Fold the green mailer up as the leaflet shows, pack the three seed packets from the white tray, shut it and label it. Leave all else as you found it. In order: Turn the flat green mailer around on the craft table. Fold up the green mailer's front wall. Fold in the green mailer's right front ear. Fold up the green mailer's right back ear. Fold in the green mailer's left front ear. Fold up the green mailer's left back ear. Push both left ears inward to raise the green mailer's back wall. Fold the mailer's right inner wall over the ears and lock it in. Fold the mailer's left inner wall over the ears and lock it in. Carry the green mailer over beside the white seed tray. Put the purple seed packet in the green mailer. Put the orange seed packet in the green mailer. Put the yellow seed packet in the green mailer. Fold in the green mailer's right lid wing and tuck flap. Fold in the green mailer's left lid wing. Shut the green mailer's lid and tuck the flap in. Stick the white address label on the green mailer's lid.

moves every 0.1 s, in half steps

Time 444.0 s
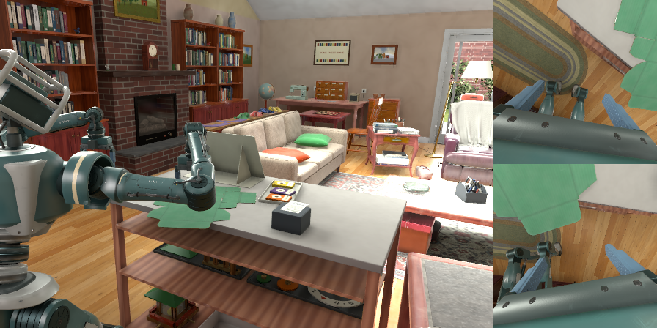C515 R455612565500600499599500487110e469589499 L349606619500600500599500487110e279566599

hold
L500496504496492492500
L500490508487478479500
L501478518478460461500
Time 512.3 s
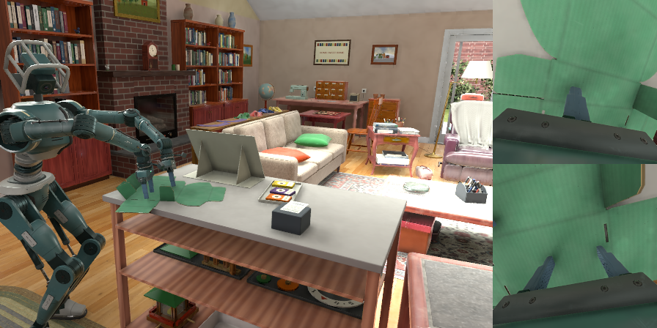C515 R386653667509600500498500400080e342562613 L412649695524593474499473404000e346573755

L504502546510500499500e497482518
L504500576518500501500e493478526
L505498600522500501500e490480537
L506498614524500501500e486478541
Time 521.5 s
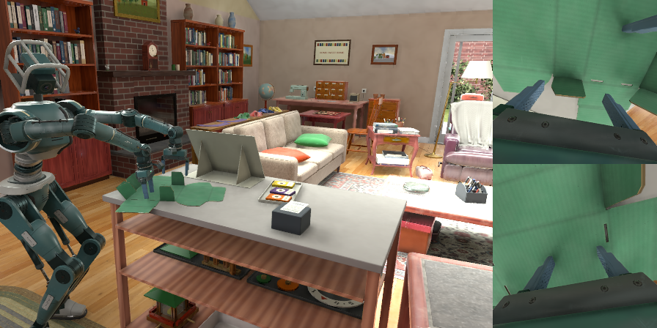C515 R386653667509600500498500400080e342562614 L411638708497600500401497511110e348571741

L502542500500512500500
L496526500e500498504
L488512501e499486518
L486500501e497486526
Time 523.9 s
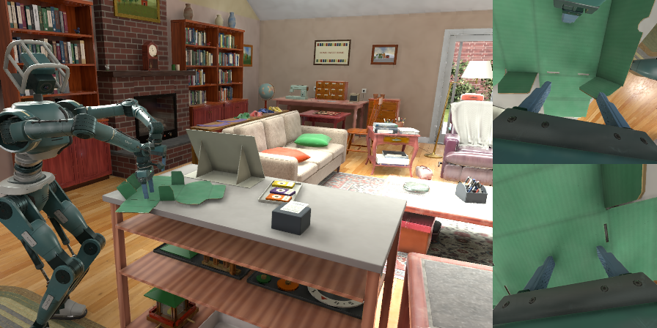C515 R386653667509600500498500400080e342562614 L384632709492600502402491517082e343560763

L510528497498500498481
L508530498498500496500
L506530498498500492484
L504532498497498488500
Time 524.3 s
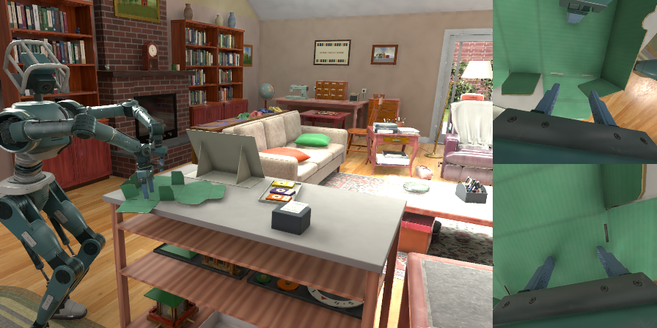C515 R386653667509600500498500400080e342562614 L386634709496600502402496517053e343561763

L506532496495498486500
L499534488
L495534480498496500500
L491536474500492504500
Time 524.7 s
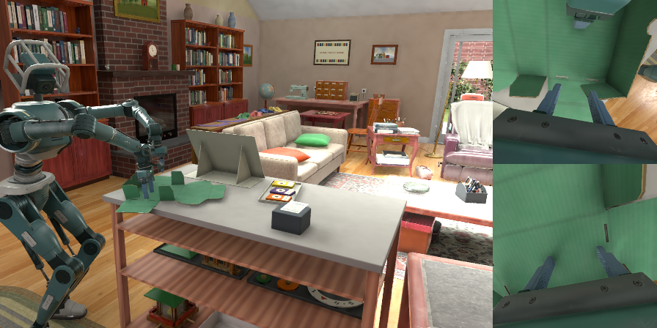C515 R386653667509600500498500400080e342562614 L388635706502600500401502516052e343561763

L488538473500490504500e509510477
L486540473500490504500
L487540477500490502500
L487540485500490502500
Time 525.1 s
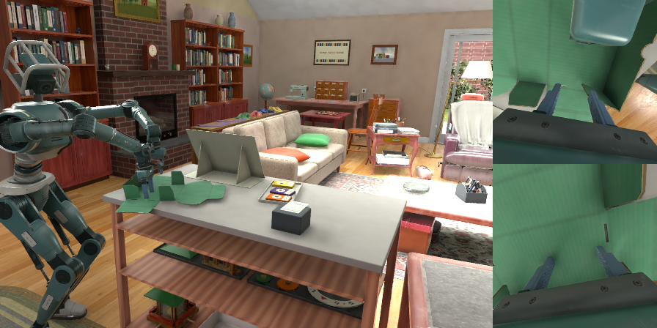C515 R386653667509600500498500400080e342562614 L388636700502600499400502509052e345561758

L490538495
L490536503
hold
L490532509
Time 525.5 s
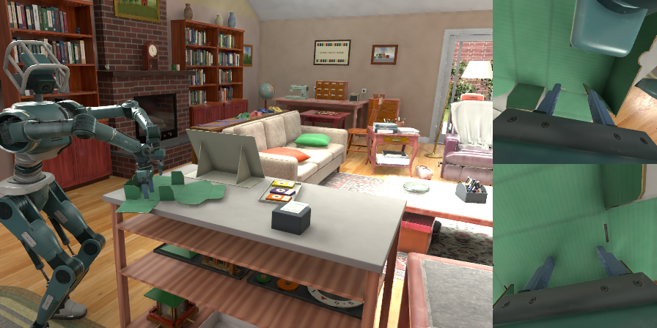C515 R386653667509600500498500400080e342562614 L388636698502600498400502507052e345562757

hold
L491528513504500504500
L489516523504496504500
L486502535504492504500
L480492543502488502500
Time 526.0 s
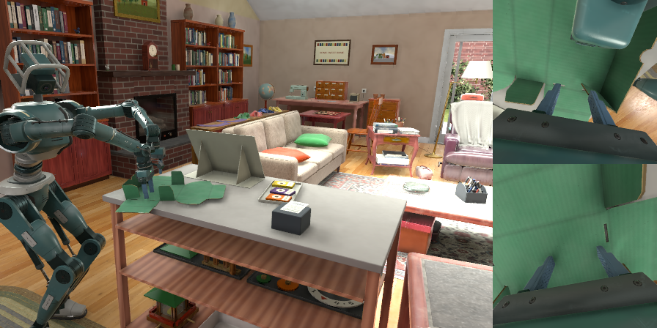C515 R386653667509600500498500400080e342562614 L386634701501600499400501503053e344560760

L477486547502486502500
L477482547502488502500
L478478545502486500460e475476547
L479486547500480500460e474476543
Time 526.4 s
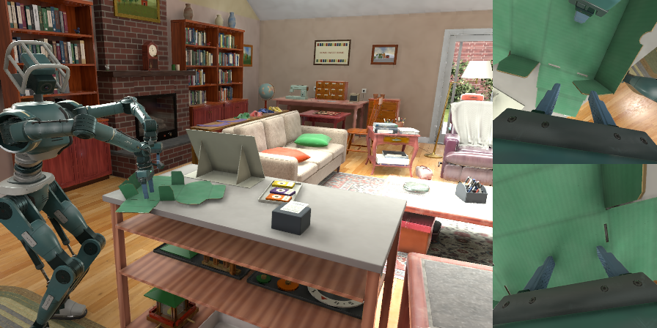C515 R386653667509600500498500400080e342562613 L381629711501600500400501493054e340556770

L477502549500474502460e474488543
L479518547500468502460
L480528543500464502463
L484536533500462502500
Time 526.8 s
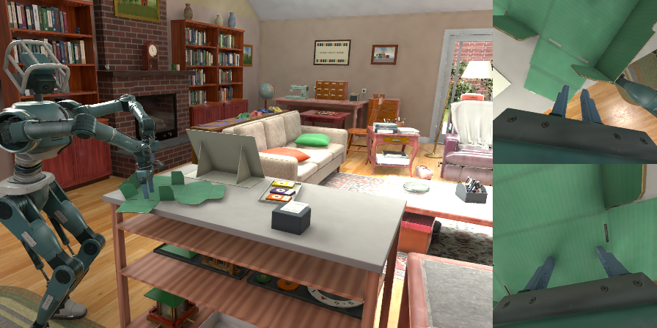C515 R386653667509600500498500400080e342562614 L375631720500600500404500471018e334556779

L489540521500462502500
L492546508498462504500
L498548500498462504500
L500550496498462504500
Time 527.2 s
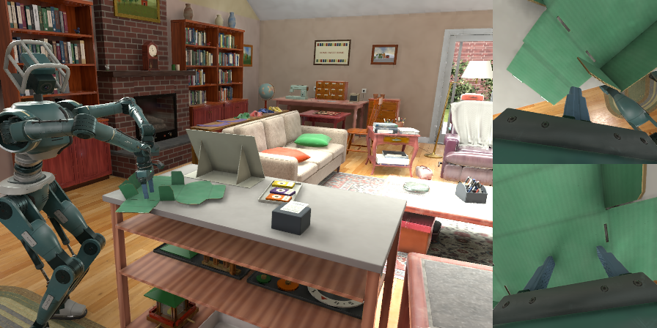C515 R386653667509600500498500400080e342562614 L373640723498600498417498445000e334560781

L503548490496462504500e509516489
L507540486494462506500
L513530477494464506500
L519522473492464506500
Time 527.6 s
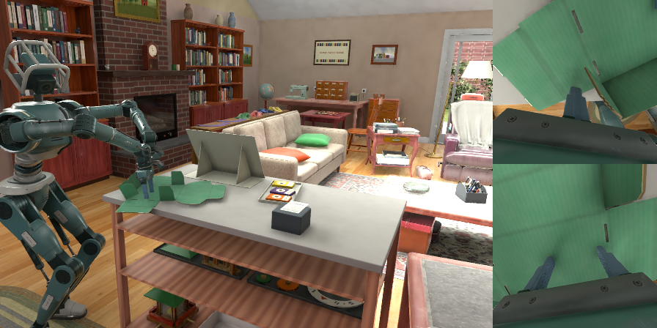C515 R386653667509600500498500400080e342562613 L373648720495600494435492424000e336564778

L524514469490464507500
L526508467490464507500
L522506463490464507500
L516504457492462506500
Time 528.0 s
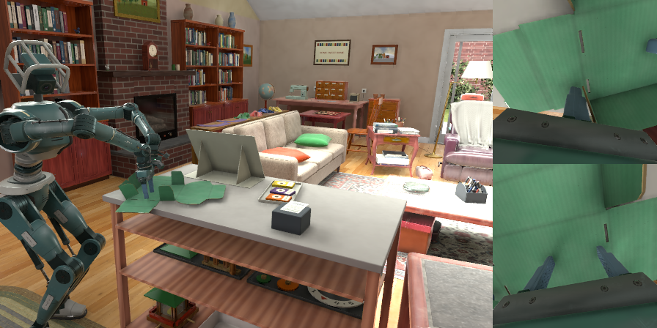C515 R386653667509600500498500400080e342562613 L378649713493599486458484411000e339567775

L512502455492462506500e513504477
L504504456492464506500e511498479
L498504458494464508500
L486504457497468510500
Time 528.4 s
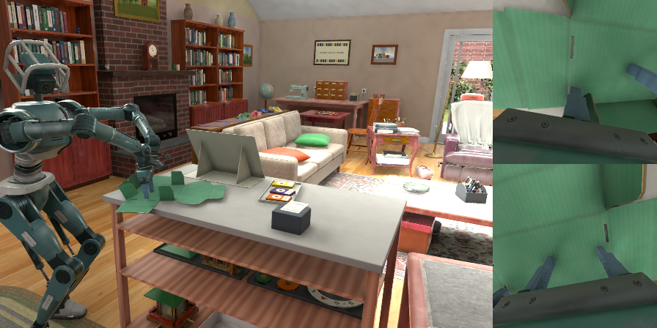C515 R386653667509600500498500400080e342562614 L378649704493597479485478404000e341567770

L474504455497474510500
L466504462498484508500
L468502472498494506500
L481500485
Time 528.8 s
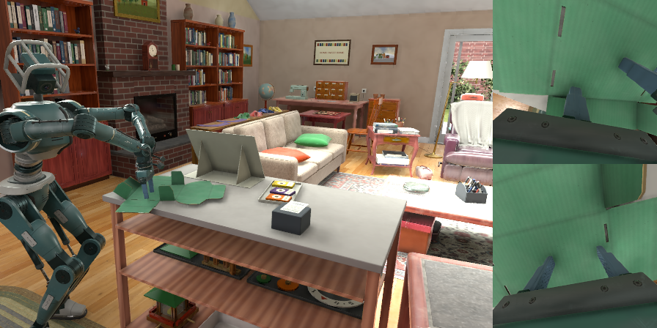C515 R386653667509600500498500400080e342562613 L372650696490597477500476403000e342567768

L494500492
hold
hold
L515502509500500500500
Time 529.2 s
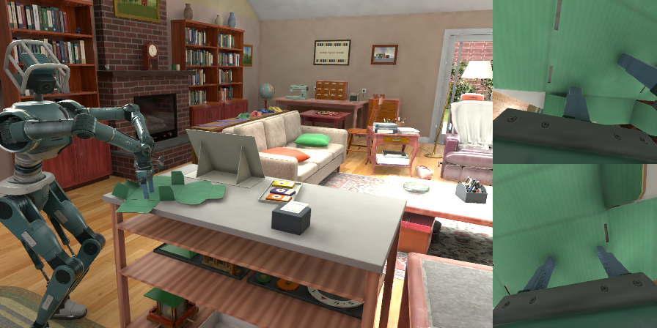C515 R386653667509600500498500400080e342562613 L371649695490597476500476403000e342567768

L529504522500500498500
L541504548500502492500
L544504566499502488500e480494539
L540498578503500486500e476488543
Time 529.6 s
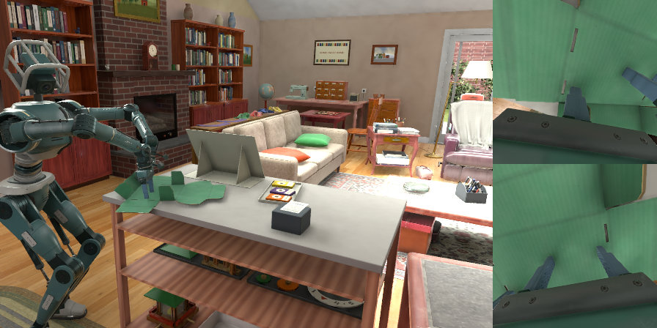C515 R386653667509600500498500400080e342562613 L376649702494597476498476403000e340567773

L538492578505496486500e472486546
L554484567499494482500e476486537
L577480550493494480500e483496525
L596482527485494481500e495516510
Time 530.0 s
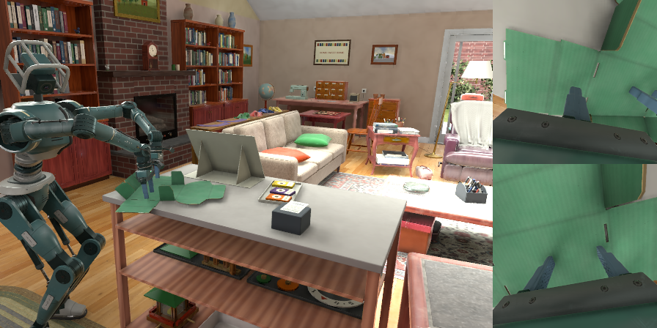C515 R386653667509600500498500400080e342562613 L386646717507597476498476403000e335565781

L601492507477494483500e506532496
L598498493473496485500e509536485
L587498483475496487500
L563496473483498491500
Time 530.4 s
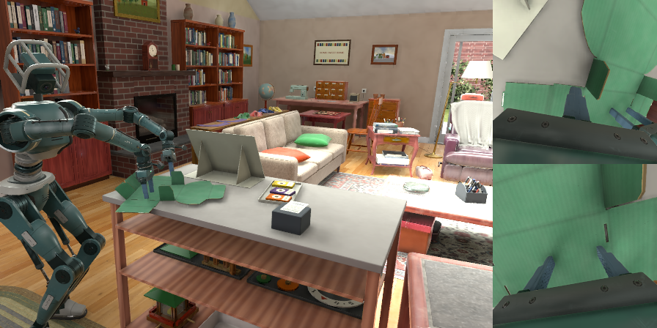C515 R386653667509600500498500400080e342562614 L406643719520590461498461408000e337572778

L534494468
L514492467500500498500
L506490472506500500500
L502492472510498499500
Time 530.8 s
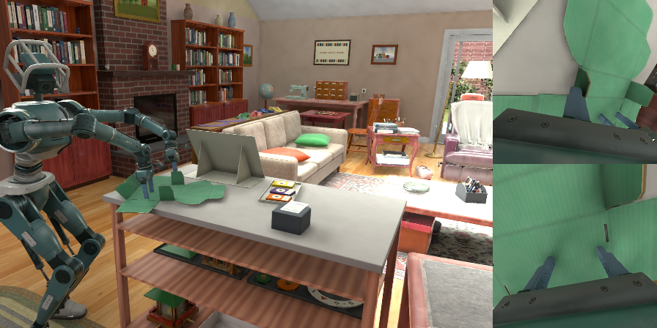C515 R386653667509600500498500400080e342562614 L412640712523588458497458409000e339572773

L502496468512500501500
L502500464512500501500
L504506462512500499500e516480461
L504512460512500499500
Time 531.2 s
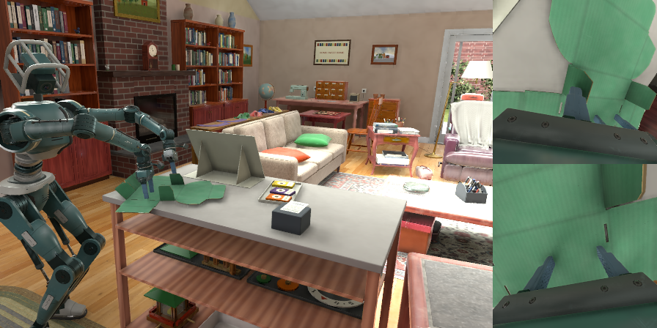C515 R386653667509600500498500400080e342562614 L412640704524591466497466406000e343569766

L504518462512500501500
L502524466510500501500
L502528470506500500500
L503532476
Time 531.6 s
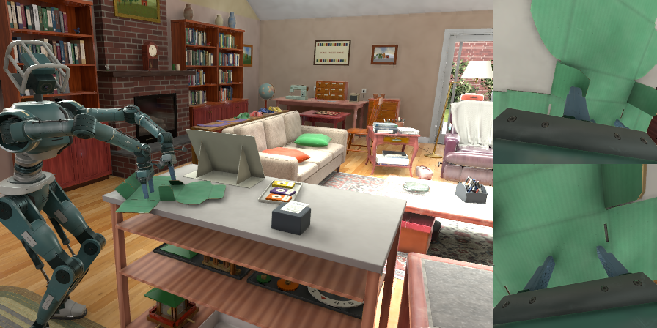C515 R386653667509600500498500400080e342562614 L412643697523593473497473404000e346569757

L503534482
L503532488
L502524492
L502504500
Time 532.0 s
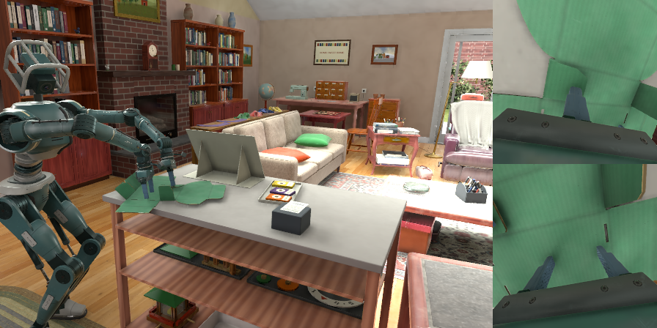C515 R386653667509600500498500400080e342562614 L412648694524593473497473404000e346572754

L505482510
L505466526498500500500
L504464538496502502500
L506476534500508508500
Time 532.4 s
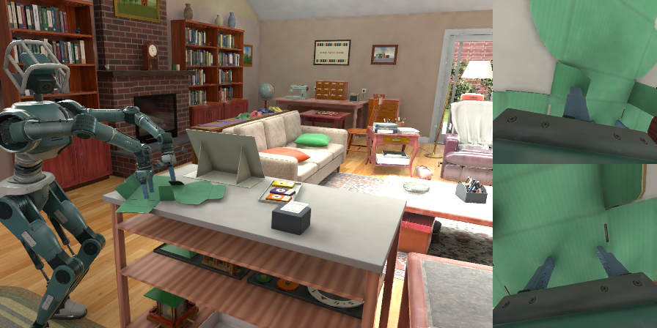C515 R386653667509600500498500400080e342562614 L412643697524593472497472404000e345569760

L505492522507516514500
L505498516511524517500
L503498520513528519500
L503496522515530517500
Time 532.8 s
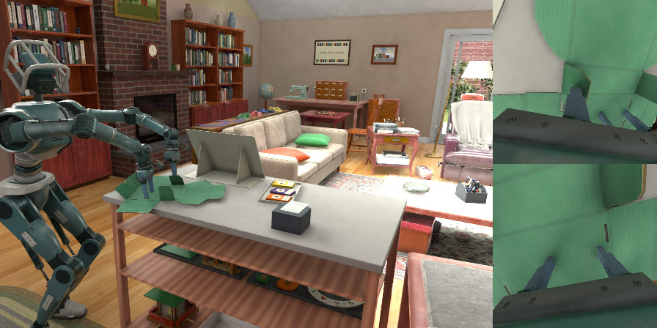C515 R386653667509600500498500400080e342562614 L412640703509597476484477404000e346570755

L503494522515532513540
L501492522515532509540e506494468
Re502516504 L499490524512534505540e505488478
L499488524512534501540
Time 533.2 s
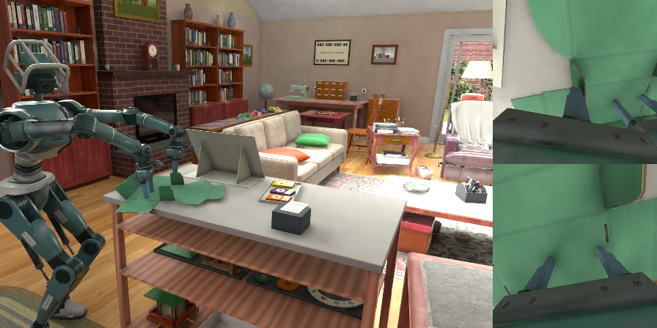C515 R386653667509600500498500400080e342562614 L411637708497599485462486408000e348569749

L501488524512534499540
L501488522512536497537
L501490518510536495500
L501490514508536496500
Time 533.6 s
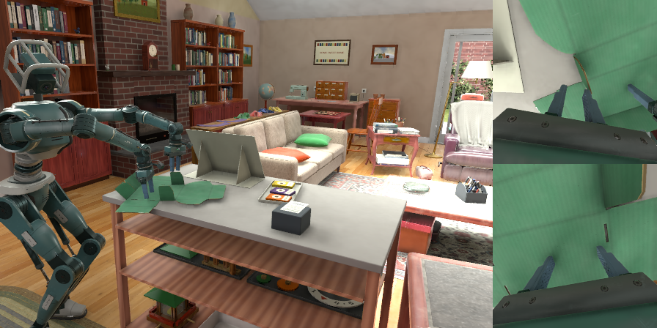C515 R386653667509600500498500400080e342562614 L411634712497600494442493419031e347567750

L503492510506536498540
L502494504504536500540
L504494500504536500540
L506496496502536500540e500490492
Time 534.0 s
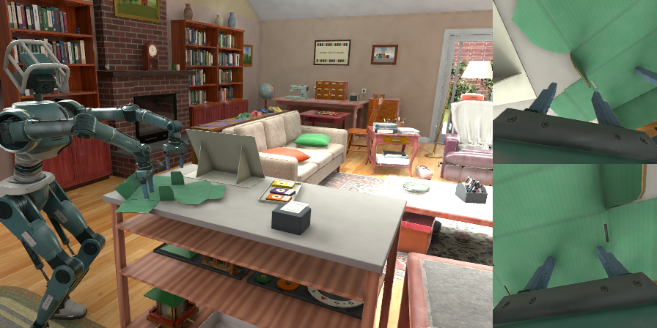C515 R386653667509600500498500400080e342562614 L410632714499600499420498440071e347565750

L508498492500536500539
L507500490500538500500
L507500488500538502500
L507502486500536502500
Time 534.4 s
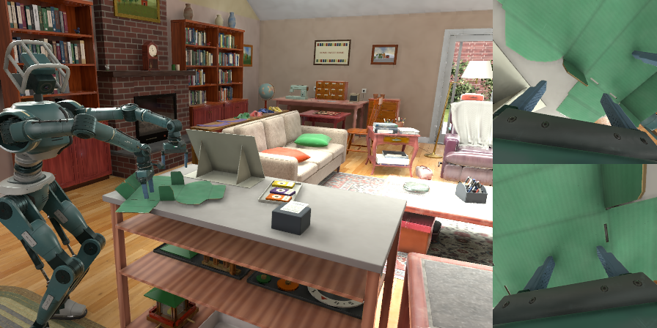C515 R386653667509600500498500400080e342562614 L411630712499600500408499461103e348565747

L507502486500536502500
L507502486498536504500
L509502485498536504500
L509502487500532502500
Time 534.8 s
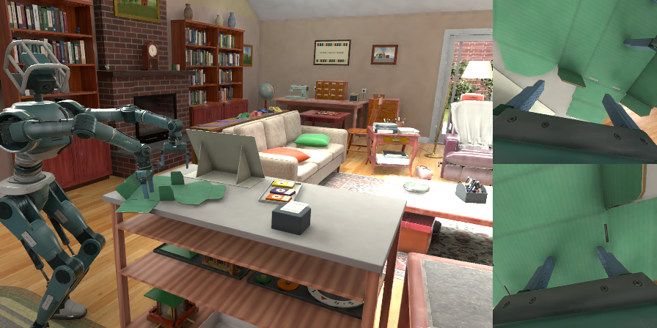C515 R386653667509600500498500400080e342562614 L412630709497600500401497490110e348566743

L507502490500528502500
L506502494
L504504498500504500500
hold
